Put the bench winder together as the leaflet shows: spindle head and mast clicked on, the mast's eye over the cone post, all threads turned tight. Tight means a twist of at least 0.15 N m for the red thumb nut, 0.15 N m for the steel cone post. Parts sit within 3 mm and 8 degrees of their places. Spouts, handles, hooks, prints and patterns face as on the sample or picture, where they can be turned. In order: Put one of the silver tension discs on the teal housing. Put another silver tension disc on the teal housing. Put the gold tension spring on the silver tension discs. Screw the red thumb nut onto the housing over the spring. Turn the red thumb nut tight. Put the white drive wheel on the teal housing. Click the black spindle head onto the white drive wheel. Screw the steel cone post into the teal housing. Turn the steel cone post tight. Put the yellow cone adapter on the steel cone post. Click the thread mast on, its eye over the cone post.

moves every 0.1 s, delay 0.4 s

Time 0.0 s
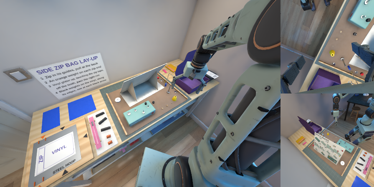C549 R571610355500600501404500529138e547505278

hold
B502499500
B507495500
B514489500
B522483500
B528478500
B534474500
B539471500
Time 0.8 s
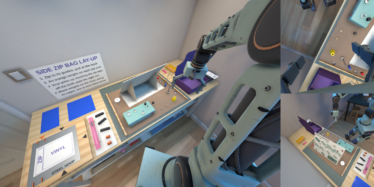C549 R571610355500600501404500529138e546505278

B543468501
B545465501
B547464500
B548464500
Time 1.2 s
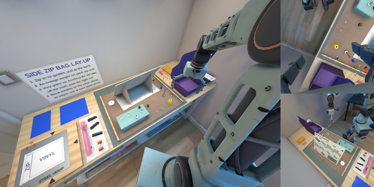C549 R571610355500600501404500529138e545505276

B547464500
B545465500
B543467500
B539470501
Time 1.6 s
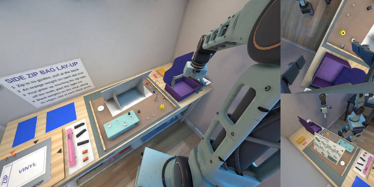C549 R571610355500600501404500529138e547505278

B534475501
B529478500
B523483500
B516488500
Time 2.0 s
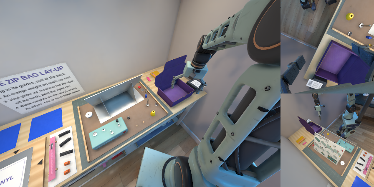C549 R571610355500600501404500529138e544505276

B509493500
hold
hold
hold
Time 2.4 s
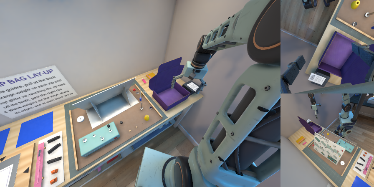C549 R571610355500600501404500529138e545505277

hold
hold
R500492500500503500460
R499483500500506499460
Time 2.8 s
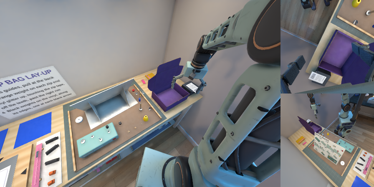C549 R571610355500600501404500529138e547505278

R494470500500511499460
R486464501499515499460
R479468502499517498460
R473480502498517498460
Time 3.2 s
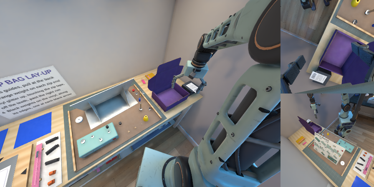C549 R571607355500600501405500532133e546505277

R468490503498517499460
R465496503498518500500
R459499503498519499500
R452499503498519499500
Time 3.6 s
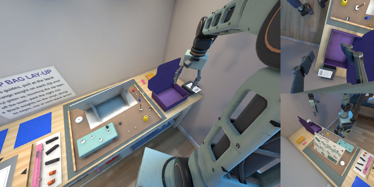C549 R564594356503600500415502552079e544503273

R449500503498519499500
R448501504499519500500
R448501504499520500500
R449500503498520499500
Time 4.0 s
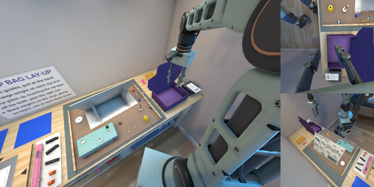C549 R547592357504600496432505573046e541503274

R449500504498519499500
R449500504498519500500
R449500503498519500500
R449500504499519500500
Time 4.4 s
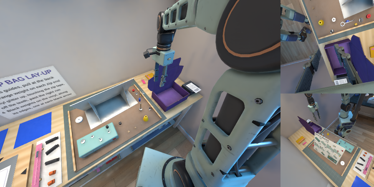C549 R525592358503600493456508589046e536504277

R448501504499519499500
R448500504498519499500
R448500503498519500500
R448501504499520500500
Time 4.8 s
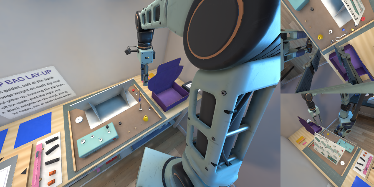C549 R503592359502599489483511598046e529508284

R449500504499520500500
R449500504498519500500
R449501504499519500500
R449501504499519499500
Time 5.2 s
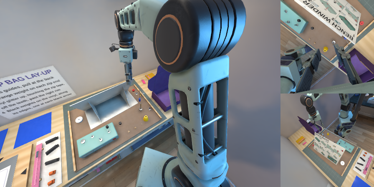C549 R480592361499599486511514598046e519513291

R455500503498518499500
R463502503498516500500
R477507502499512501500
R487511501500508501500
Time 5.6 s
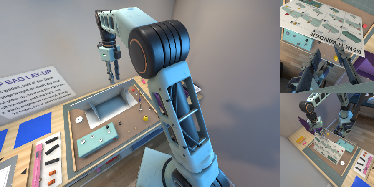C549 R458592362496599485539516591046e508521297

R495509501
hold
hold
hold
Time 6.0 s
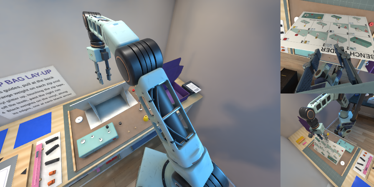C549 R444594363494598483557517580046e499531303

hold
R508499498500498500500
R518498497501496500500
R532496495502492500500
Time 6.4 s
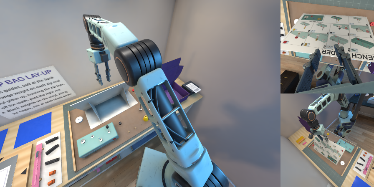C549 R443596363493598484558517579046e499532303

R543495493502489500500
R550495491502488500500
R552497490502487499500
R553503489502486499500
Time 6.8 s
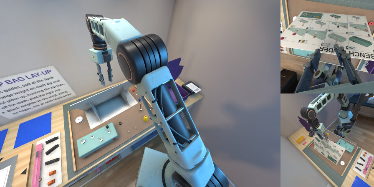C549 R449595362493599484555517582046e501528301

R552510489502485500500
R550516487502485500500
R548521486502485500500
R546524486502486500500
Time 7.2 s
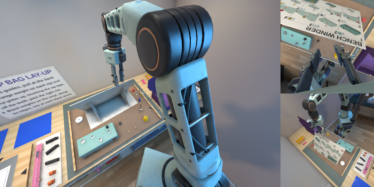C549 R470594359496599487538514591046e512516292

R546526486502486500500
R544528487502486500500
R542531489502486500500
R536537495502485501500
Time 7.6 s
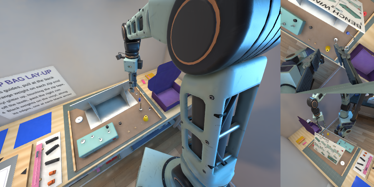C549 R489600354498599490520511597046e523508283

R529543501502485501500
R521548508502485501500
R514551512503485501500
R510550514503486501500
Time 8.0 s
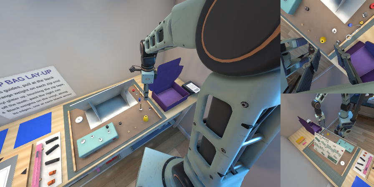C549 R510615348499600493496507600046e530505278

R509550514502486501500
R509548514502487502500
R508545513502488502500
R506533509502491501500
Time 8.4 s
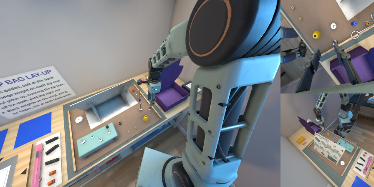C549 R519636352498600496474504596046e531509287

R504522506502494501500
R502510503
hold
hold
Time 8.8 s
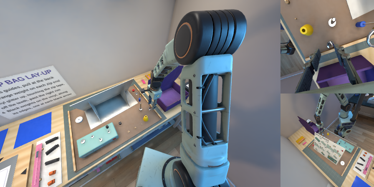C549 R523656358497600497456501590046e532518302

hold
hold
R498501501500499500500
R496502502
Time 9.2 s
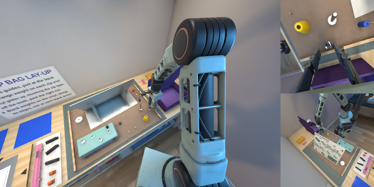C549 R523660359496600498453500588046e533521307

R496503502500499500500
R497503502501498500500
R497504501
R498505501
R499505500
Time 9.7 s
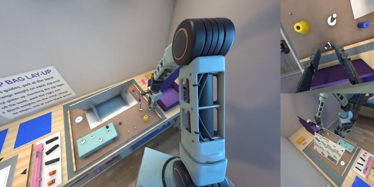C549 R523660359496600499452499588046e532522307

R500505500
R500506499
R500506500
R500505500
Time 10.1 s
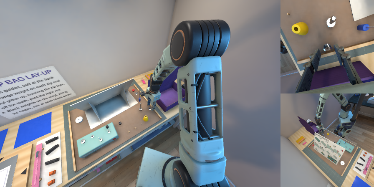C549 R521662360496600499451499587046e532523308

R500505500
R500505500
R500505500
R501505500
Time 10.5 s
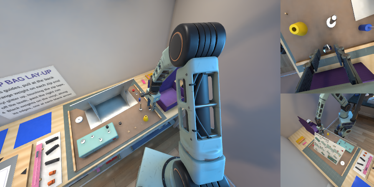C549 R521665360496600499451499587046e531524309

R500505500
R500505500
R500504500
R500500500
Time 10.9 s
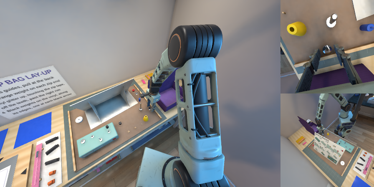C549 R521667360496600499451499587046e531525311

hold
hold
hold
hold
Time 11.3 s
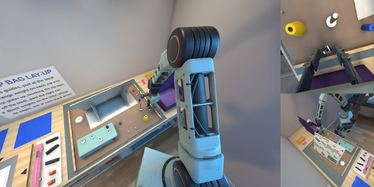C549 R521668360497600499451499587046e531526312

hold
hold
R500500500500500500472
hold
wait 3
